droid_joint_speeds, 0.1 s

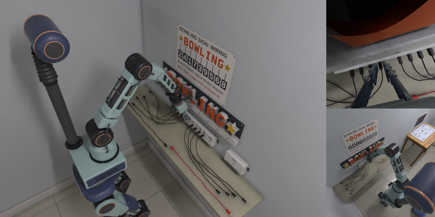R joints 4 33 11 112 -28 16 30, 579 40 105, 35 0 -94, -1 -100 0, 21. Torso joints 375. Base. Camera -145 -784 1205, 41 60 -68, 83 -56 1

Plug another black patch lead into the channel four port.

[0.01, -0.03, 0.01, 0.03, 0.00, 0.00, 0.00, 0.84, 0.000, 0.000, 0.000, 0.00]
